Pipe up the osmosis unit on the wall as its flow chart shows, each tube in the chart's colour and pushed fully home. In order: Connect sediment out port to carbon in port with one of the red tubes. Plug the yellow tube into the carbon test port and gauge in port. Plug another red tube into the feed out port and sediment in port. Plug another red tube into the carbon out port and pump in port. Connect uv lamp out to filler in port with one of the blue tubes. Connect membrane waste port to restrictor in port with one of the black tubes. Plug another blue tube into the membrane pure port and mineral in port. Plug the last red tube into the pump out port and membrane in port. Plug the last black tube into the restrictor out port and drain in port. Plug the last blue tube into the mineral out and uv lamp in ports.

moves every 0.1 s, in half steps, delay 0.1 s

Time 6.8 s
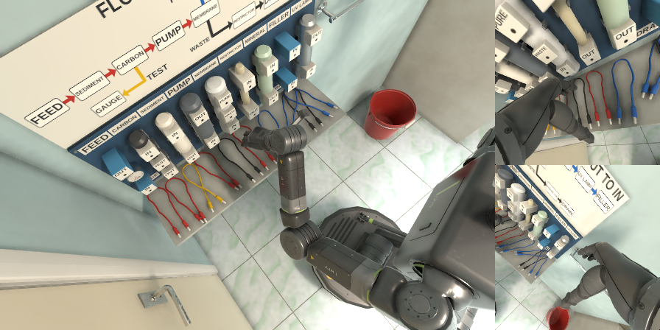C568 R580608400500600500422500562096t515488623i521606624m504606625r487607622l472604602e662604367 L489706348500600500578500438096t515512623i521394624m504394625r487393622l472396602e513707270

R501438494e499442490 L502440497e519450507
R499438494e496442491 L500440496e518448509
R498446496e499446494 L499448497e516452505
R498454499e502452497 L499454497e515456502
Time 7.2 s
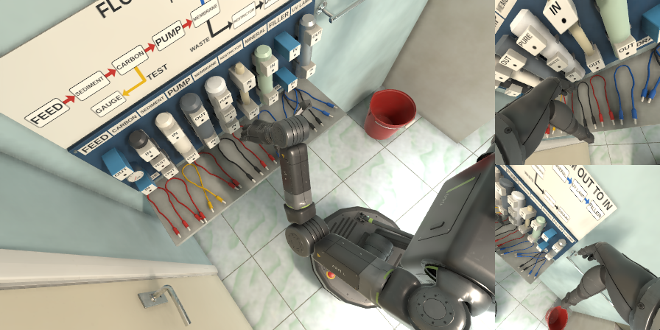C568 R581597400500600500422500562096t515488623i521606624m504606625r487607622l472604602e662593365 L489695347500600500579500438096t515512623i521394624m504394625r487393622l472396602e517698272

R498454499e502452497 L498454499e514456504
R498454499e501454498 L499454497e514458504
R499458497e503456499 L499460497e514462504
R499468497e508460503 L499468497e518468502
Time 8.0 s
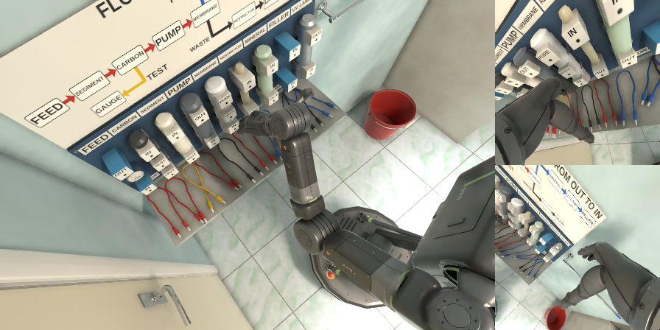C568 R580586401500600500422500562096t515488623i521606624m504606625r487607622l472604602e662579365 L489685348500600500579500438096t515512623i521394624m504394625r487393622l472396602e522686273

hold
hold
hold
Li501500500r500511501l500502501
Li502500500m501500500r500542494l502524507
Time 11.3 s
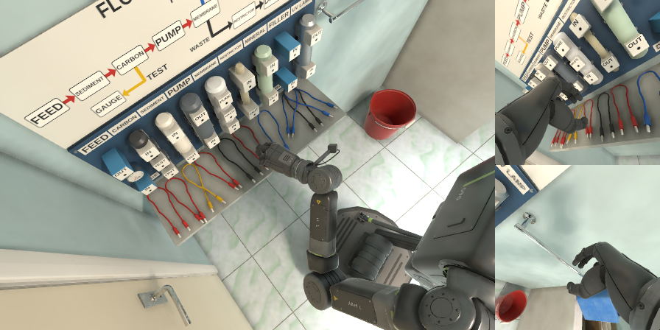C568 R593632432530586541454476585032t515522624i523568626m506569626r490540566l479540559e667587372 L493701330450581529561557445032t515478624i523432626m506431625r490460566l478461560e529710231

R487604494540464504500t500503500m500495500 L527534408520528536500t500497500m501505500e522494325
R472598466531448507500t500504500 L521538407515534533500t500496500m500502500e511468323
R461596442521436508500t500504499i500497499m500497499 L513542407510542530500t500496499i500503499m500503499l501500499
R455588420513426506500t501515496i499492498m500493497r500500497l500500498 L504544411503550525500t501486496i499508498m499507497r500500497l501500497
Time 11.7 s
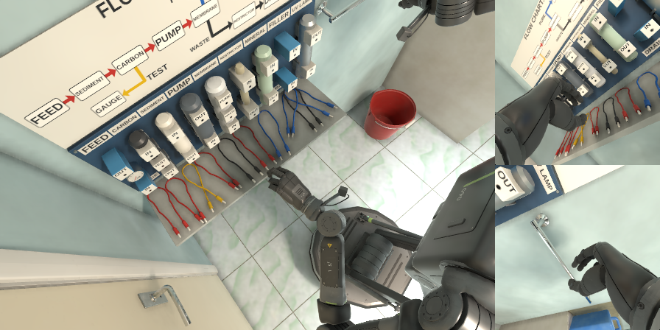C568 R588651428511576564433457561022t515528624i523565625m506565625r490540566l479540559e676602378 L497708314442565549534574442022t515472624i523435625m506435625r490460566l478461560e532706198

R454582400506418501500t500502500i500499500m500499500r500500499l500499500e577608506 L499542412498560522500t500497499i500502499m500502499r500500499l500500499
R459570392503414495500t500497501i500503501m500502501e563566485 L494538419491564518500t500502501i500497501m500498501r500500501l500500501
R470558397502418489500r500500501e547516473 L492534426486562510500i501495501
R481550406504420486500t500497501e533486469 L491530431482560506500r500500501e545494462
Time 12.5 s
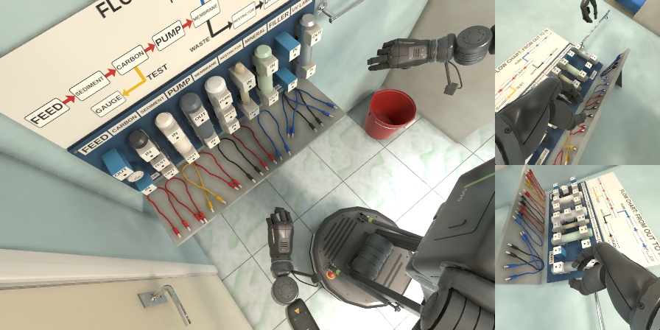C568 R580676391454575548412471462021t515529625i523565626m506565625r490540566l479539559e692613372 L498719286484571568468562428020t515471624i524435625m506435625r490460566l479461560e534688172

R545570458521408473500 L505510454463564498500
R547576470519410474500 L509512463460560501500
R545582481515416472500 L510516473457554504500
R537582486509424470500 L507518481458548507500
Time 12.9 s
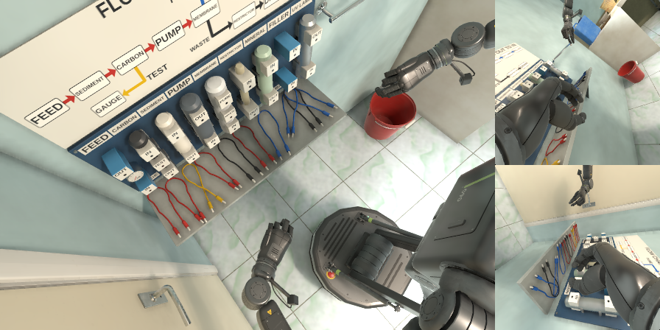C568 R588691382444579527447491416021t515529625i523565626m506565625r490540566l479539559e689615375 L500722277507587550440544433021t515471624i524435625m506435625r490460566l479461560e520679176

R524566492504444474500 L504514490468536506500
R512546496502464482500e482556529 L502508497478524505500
R505534496500476486500e497570520 L501504498483518504500
R506530494501480487500e503594514 L503504499485514505500
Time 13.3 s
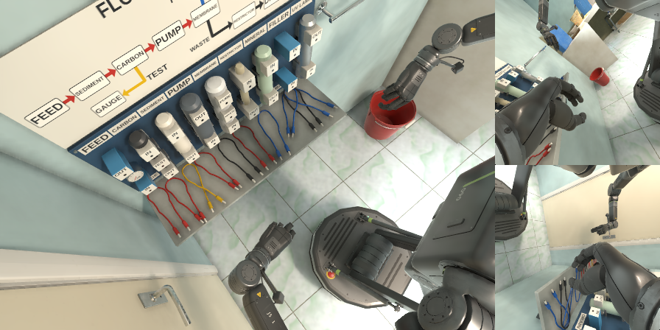C568 R591702379449585512473498404021t515529625i523565626m506565625r490540566l479539559e685625381 L501725275512594532426530439021t515471624i524435625m506435625r490460566l479461560e513678183

R508530495500482486500e514642500 L501504498486514508500
R501538494502480482500e504694490 L497504501483516508500
R487554490503478473500 L494504501479518511500
R475566484505476465500 L490500501475520513500
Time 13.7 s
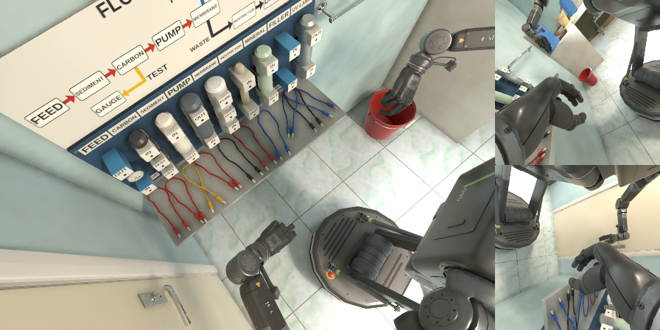C568 R592710378458591506486501401021t515529625i523565626m506565625r490540566l479539559e685657381 L501726275510598520419519445021t515471624i524435625m506435625r490460566l479461560e510679188

R455574474507480459500 L486500500474520515500
R434578461509488456500 L484498499475518513500
R412576440512500458500 L486496500481514512500
R397570424517510466500 L491496499486510508500
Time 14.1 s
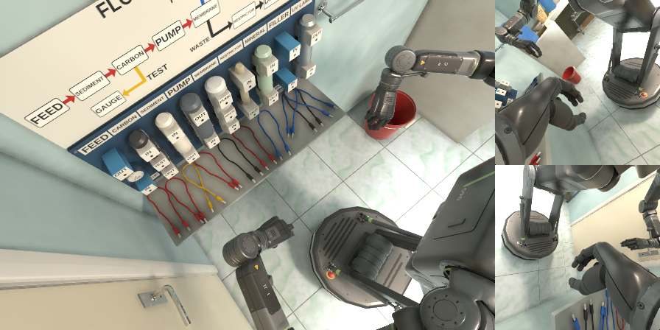C568 R584723373481598507496506400021t515529625i523565626m506565625r490540566l479539559e669675382 L498726274503600505412505452021t515471624i524435625m506435625r490460566l479461560e507678194

R386560400517520473500 L497496498492506505500
R382548384514530481500
R378532363508540491500
R380518352503546499500e387564432
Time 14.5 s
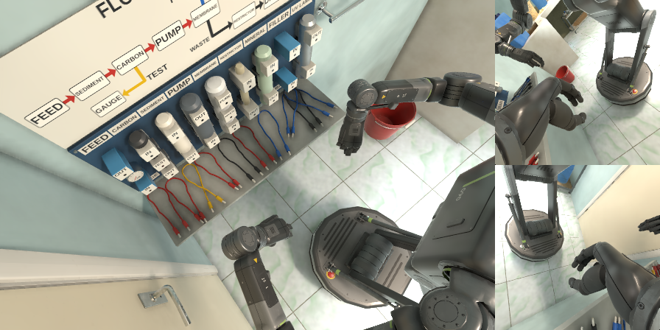C568 R560735351501598519481518404021t515529625i523565626m506565625r490540566l479539559e636693376 L497725274500600500411500455021t515471624i524435625m506435625r490460566l479461560e505678197

R389502346497548505500
R398490347490548508500
R413478356485546509500
R423470367482544510500
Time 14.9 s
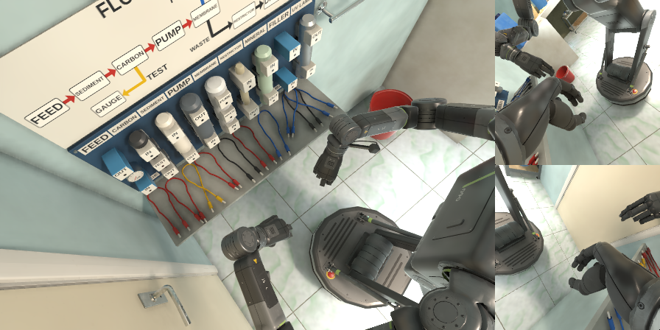C568 R540734322504599514452514413021t515529625i523565626m506565625r490540566l479539559e618702361 L497725274500600500411500455021t515471624i524435625m506435625r490460566l479461560e505678197

R440468389480536509500
R454468408481530507500
R468474435485522505500
R480480457491516504500
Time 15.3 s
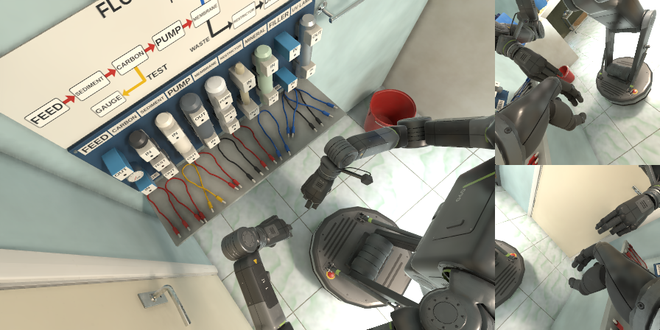C568 R530729303501600503435503424021t515529625i523565626m506565625r490540566l479539559e610706350 L497725274500600500411500455021t515471624i524435625m506435625r490460566l479461560e505678197

R492488479
R498494492496504502500
hold
R502498501499500502500
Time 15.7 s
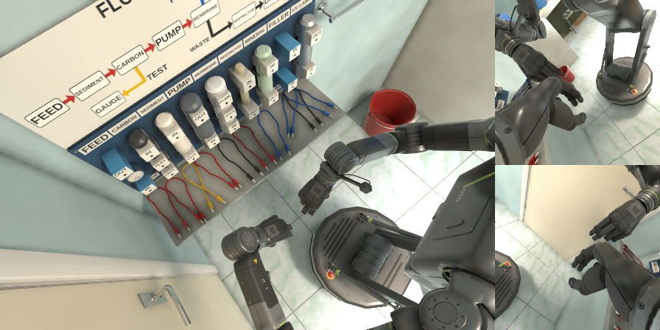C568 R528727300500600500432500427021t515529625i523565626m506565625r490540566l479539559e609707348 L497725274500600500411500455021t515471624i524435625m506435625r490460566l479461560e505678197

L502498501
hold
hold
R505498503 L503496502
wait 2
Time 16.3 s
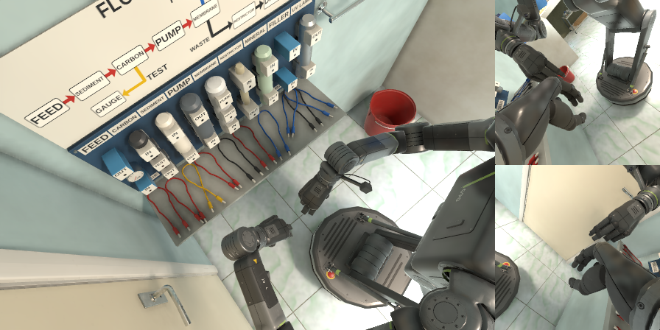C568 R528727300500600500432500427021t515529625i523565626m506565625r490540566l479539559e609707348 L497725274500600500411500455021t515471624i524435625m506435625r490460566l479461560e505678198

hold
hold
B506502500
B518507500
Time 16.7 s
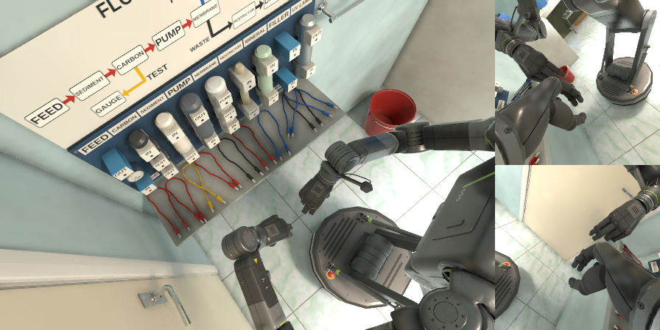C568 R528727301500600500432500427021t515529625i523565626m506565625r490540566l479539559e609707348 L497725274500600500411500455021t515471624i524435625m506435625r490460566l479461560e504678198

R499498502 B532513500
B544517500
B552520500
B555521500
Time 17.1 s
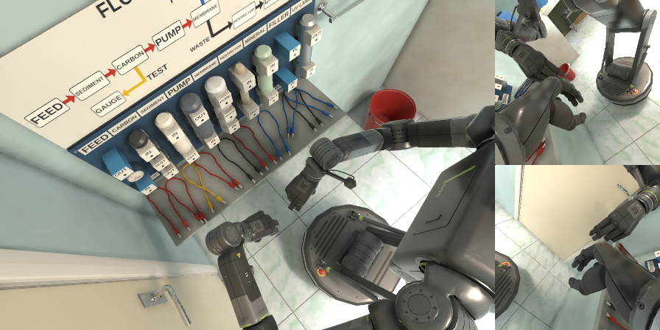C568 R514727305500600500432500427021t515529625i523565626m506565625r490540566l479539559e597707352 L483725279500600500411500455021t515471624i524435625m506435625r490460566l479461560e493678202

B552520500
B544516500
B532512500
B518507500
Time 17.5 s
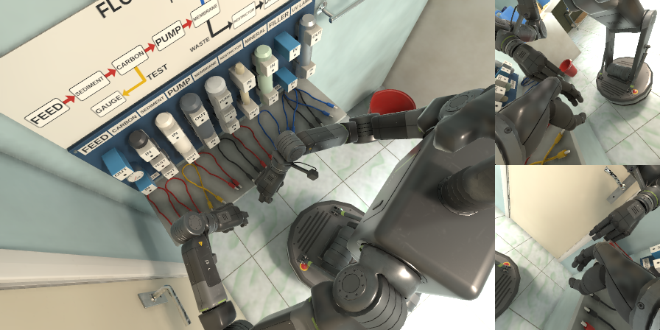C568 R492728312500600500432500427021t515529625i523565626m506565625r490540566l479539559e576707359 L461726286501600500411501455021t515471624i524435625m506435625r490460566l479461560e471678208

hold
hold
hold
hold
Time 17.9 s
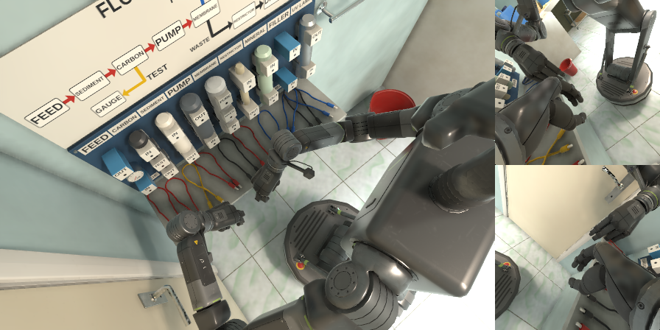C568 R491727312500600500432500427021t515529625i523565626m506565625r490540566l479539559e572707360 L460725286500600500411500455021t515471624i524435625m506435625r490460566l479461560e467678209

hold
hold
hold
hold
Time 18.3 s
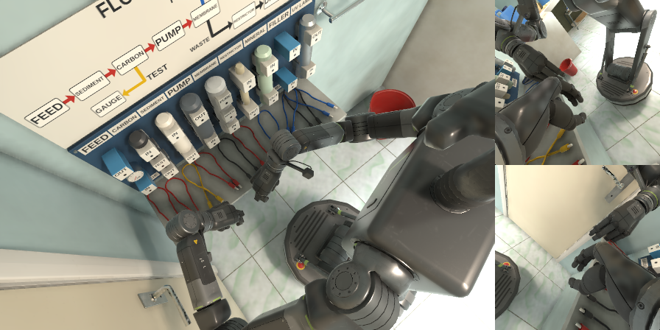C568 R490727313500600500432500427021t515529625i523565626m506565625r490540566l479539559e571707360 L459725286500600500411500455021t515471624i524435625m506435625r490460566l479461560e467678210

hold
R496500495 L499498497
R485502490 L494502494
R468506487 L487504490
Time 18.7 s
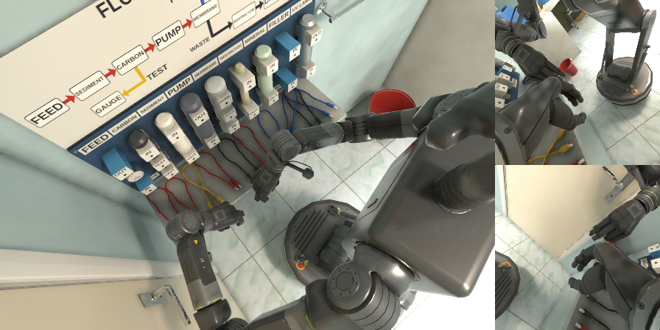C568 R490727312500600500432500427021t515529625i523565626m506565625r490540566l479539559e571707360 L459725286500600500411500455021t515471624i524435625m506435625r490460566l479461560e467678209

R453508489 L485506486
R433510505 L483508485
R419510525 L483508485
R413510549 L486506489
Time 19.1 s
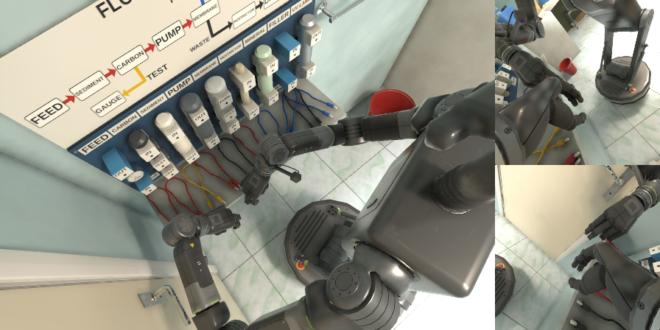C568 R479729311500600500432500427021t515529625i523565626m506565625r490540566l479539559e564705357 L455727283500600500411500455021t515471624i524435625m506435625r490460566l479461560e467678209

R414510566 L490502494
R425508575499498502500e448448519 L497500498
R435504577e453442530
R449502570e462444531
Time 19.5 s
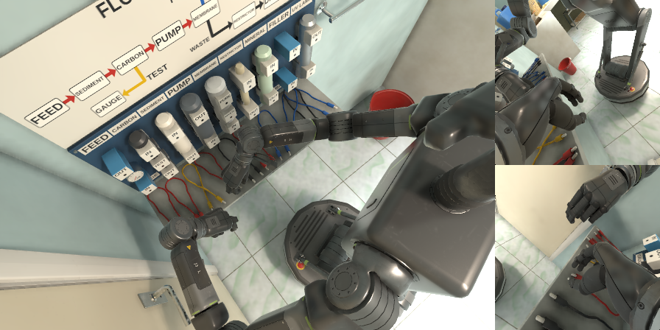C568 R462732325500600499433500426021t515529625i523565626m506565625r490540566l479539559e551694359 L453728282500600500411500455021t515471624i524435625m506435625r490460566l479461560e467677208

R463500555e469454523
R478500531e481472512
R492498514502502501500
hold
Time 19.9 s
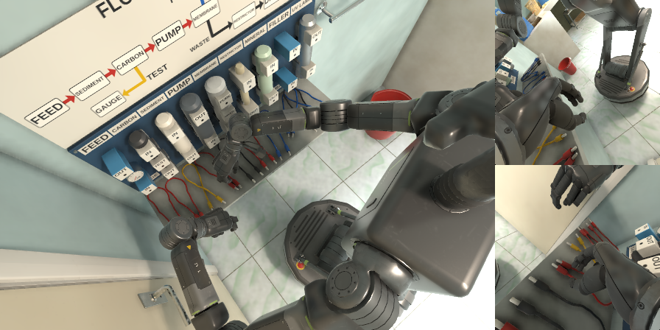C568 R456732333500600500433500426021t515529625i523565626m506565625r490540566l479539559e547688362 L453728282500600500411500455021t515471624i524435625m506435625r490460566l479461560e467677208

hold
hold
hold
R496498500
R485498498500502500500e482482496
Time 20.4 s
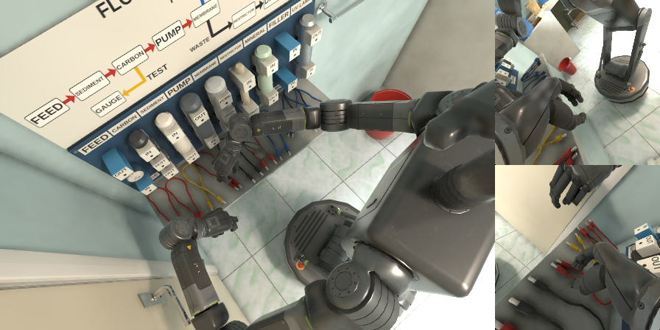C568 R456732332500600500432500426021t515529625i523565626m506565625r490540566l479539559e547688362 L453728282500600500411500455021t515471624i524435625m506435625r490460566l479461560e467677208

R471498494500504500500e469468493
R462500493500504500500e462460488
R462508493500504500500e461462480
R467518493500504500500e465468476
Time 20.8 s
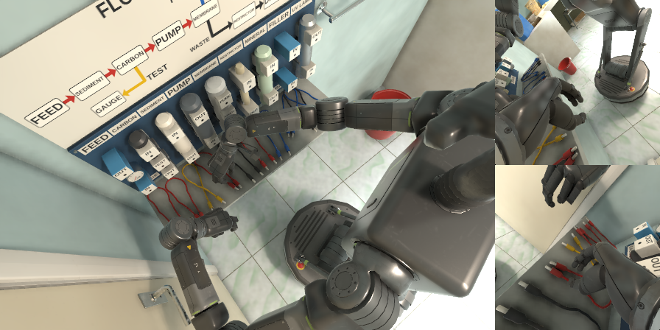C568 R450733332500600500431500428021t515529625i523565626m506565625r490540566l479539559e541682360 L453728282500600500411500455021t515471624i524435625m506435625r490460566l479461560e467677208

R479528496e476476478
R489532498499502502500e485486483
R497524501e492492490
R499514497e493494493
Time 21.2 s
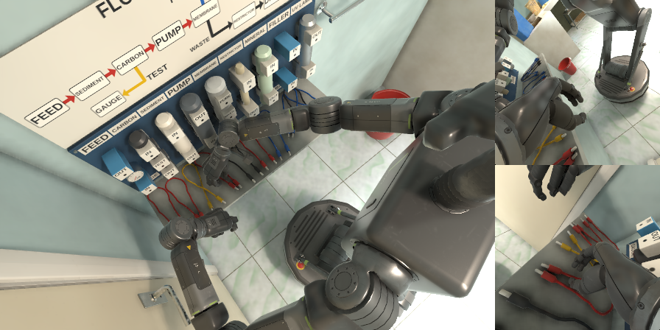C568 R446738331500600500430500429021t515529625i523565626m506565625r490540566l479539559e537678357 L453728282500600500411500455021t515471624i524435625m506435625r490460566l479461560e467677208

R494504487e487488487
R487500475e478480475
R480498468e471474463
R480496468e471472460
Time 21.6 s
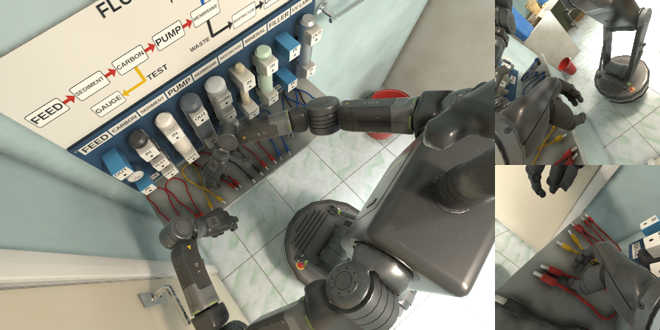C568 R444740328500600500430500429021t515529625i523565626m506565625r490540566l479539559e534675353 L453728282500600500411500455021t515471624i524435625m506435625r490460566l479461560e467677208

R486492477e479478470
R493484489e490480489
R506474501e502486523
R520462510e514484553
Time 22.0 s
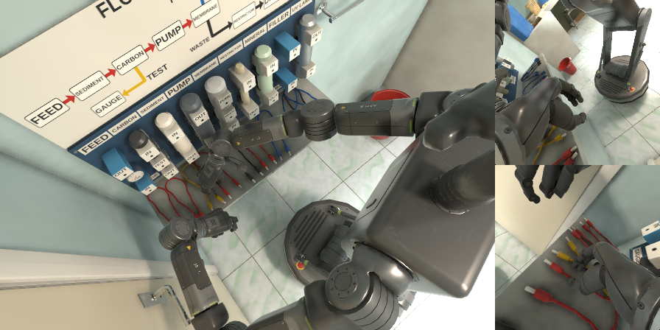C568 R441738324500600500430500429021t515529625i523565626m506565625r490540566l479539559e531671351 L453728282500600500411500455021t515471624i524435625m506435625r490460566l479461560e467677208

R543464522500498500500e532488584
R562472529e547492595
R571486533500496500500
R566492530
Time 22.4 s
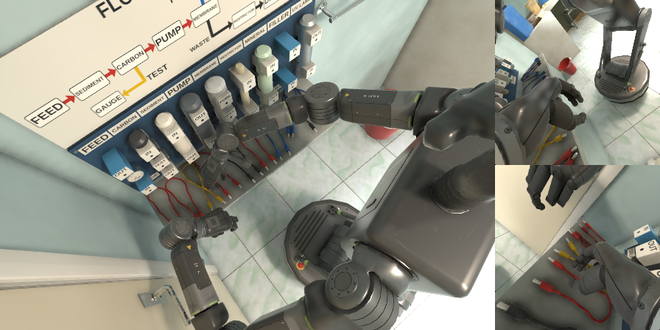C568 R449733328500600500430500428021t515529625i523565626m506565625r490540566l479539559e539670368 L453728282500600500411500455021t515471624i524435625m506435625r490460566l479461560e467677208

R545496519
R524498508498498499500
hold
R503498502
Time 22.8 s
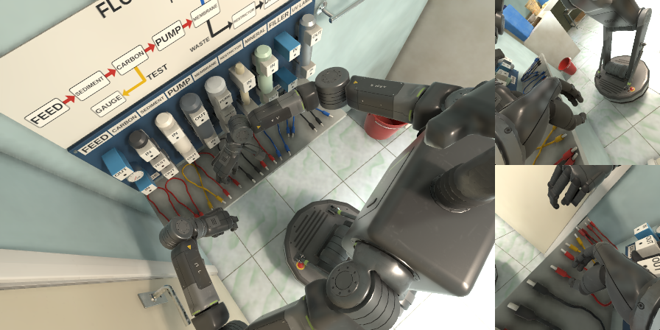C568 R456732331500600500431500427021t515529625i523565626m506565625r490540566l479539559e543670374 L453728282500600500411500455021t515471624i524435625m506435625r490460566l479461560e467677208

hold
hold
hold
hold
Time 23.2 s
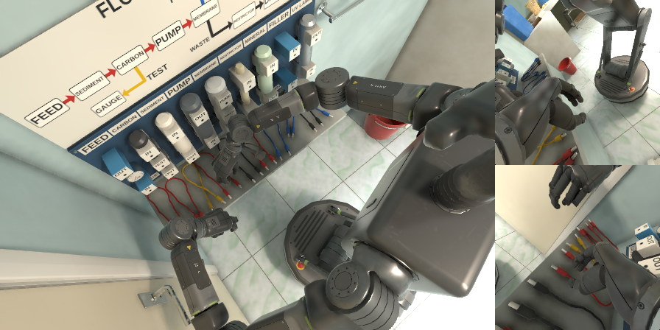C568 R456732332500600500432500427021t515529625i523565626m506565625r490540566l479539559e544670374 L453728282500600500411500455021t515471624i524435625m506435625r490460566l479461560e467677208

hold
R504498498500502500500
R508498495500504500500
R514498492500506500500
R517500492500506500500
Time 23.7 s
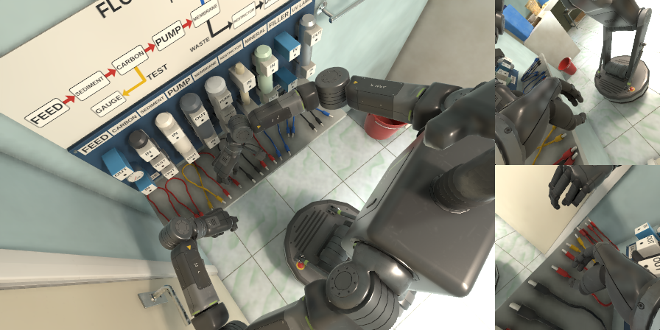C568 R457732331500600500430500428021t515529625i523565626m506565625r490540566l479539559e544670375 L453728282500600500411500455021t515471624i524435625m506435625r490460566l479461560e467677208

R518510490500506500500
R514520492
R510528495500504500500
R507528497
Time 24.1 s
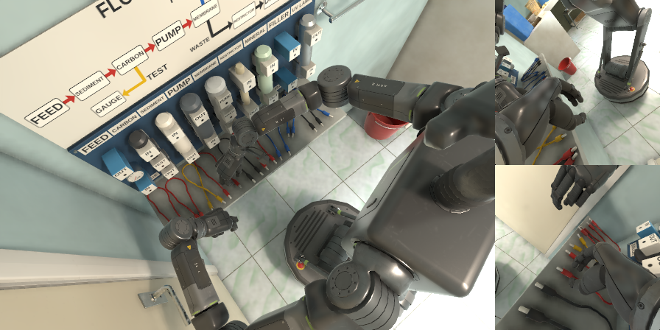C568 R459735329500600500428500431021t515529625i523565626m506565625r490540566l479539559e546672376 L453728282500600500411500455021t515471624i524435625m506435625r490460566l479461560e467677208

R504526498
R502518501
R503510502
hold
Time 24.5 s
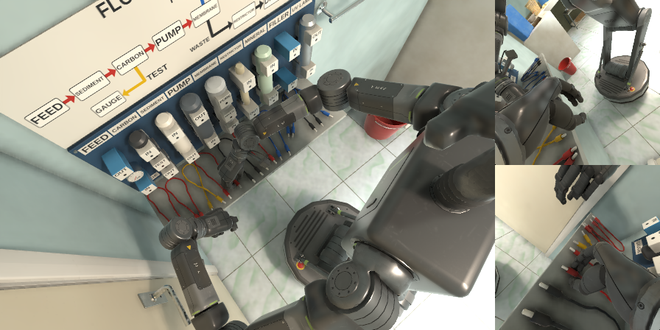C568 R459740329500600500427500431021t515529625i523565626m506565625r490540566l479539559e546674375 L453728282500600500411500455021t515471624i524435625m506435625r490460566l479461560e467677208

hold
R503498499
hold
hold
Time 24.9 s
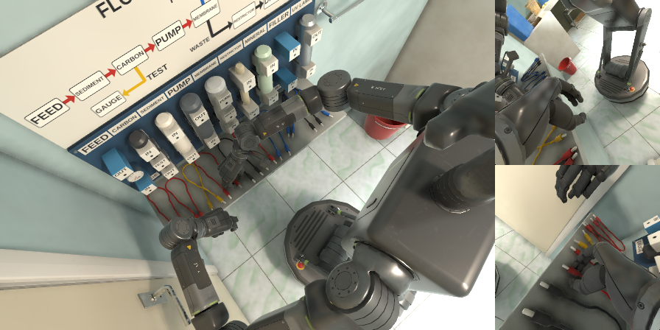C568 R459740329500600500427500431021t515529625i523565626m506565625r490540566l479539559e546674375 L453728282500600500411500455021t515471624i524435625m506435625r490460566l479461560e467677208

hold
R503500499
R503502499
R503502499502500501500
hold
Ri501500500
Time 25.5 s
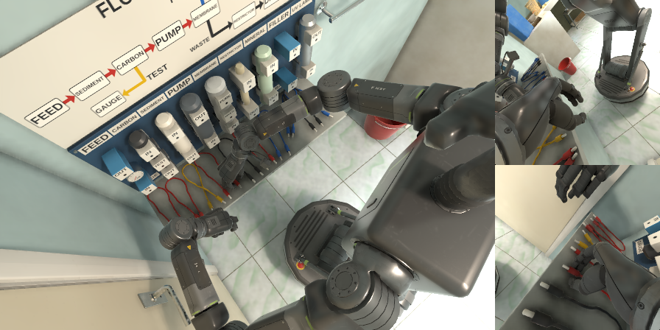C568 R459740329500600500427500431021t515529625i523565626m506565625r490540566l479539559e546674374 L453728282500600500411500455021t515471624i524435625m506435625r490460566l479461560e467677208

R502502501
hold
Ri500500499
Rt499501499
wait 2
Ri500500501
R504500500497500501500t500503500m500499500
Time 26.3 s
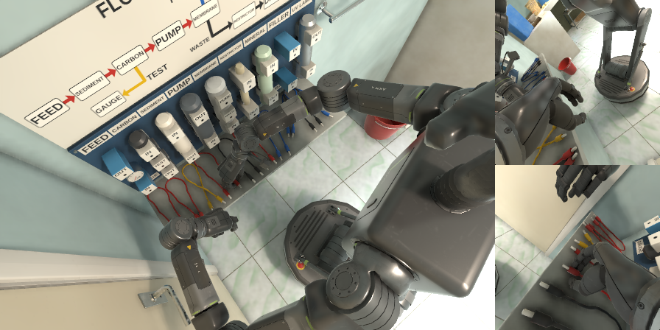C568 R459740329500600501427500431021t515529624i524565625m506565625r490540566l479539559e546674374 L453728282500600500411500455021t515471624i524435625m506435625r490460566l479461560e467677208

R504498500t500507499i499498500m500497499r500501498l500501498
Rt500499500i500501500m501500500r500501500l500501500
Rm500501500r500500501l500500501
Rt500499501i500498500m500498501
